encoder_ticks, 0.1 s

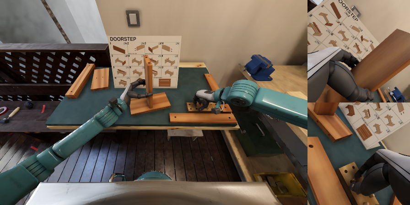R joints 62 65 -71 122 51 -56 37, 458 -235 66, 0 0 -100, 91 42 0, 6, tips 15 31 125, 16 62 125, 6 44 74. L joints 24 34 -44 115 -10 -17 136, 498 29 164, 26 -97 0, -97 -26 0, 68, tips 15 -5 124, 21 -88 126, 4 -89 125. Torso joints 334. Base. Head 0 52. Camera 135 0 509, 62 0 -78, 0 -100 0
2755,2793,1246,3438,2630,1410,2469,6,15,31,125,16,62,125,6,44,74,2318,2435,1551,3360,1932,1851,3598,68,15,-5,124,21,-88,126,4,-89,125,334,0,0,2048,2047,2634

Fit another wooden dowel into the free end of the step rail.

2745,2792,1243,3437,2613,1420,2475,7,15,31,125,15,62,126,6,44,74,2318,2435,1551,3361,1932,1851,3598,54,21,-50,114,20,-58,121,4,-72,123,334,0,0,2048,2048,2633
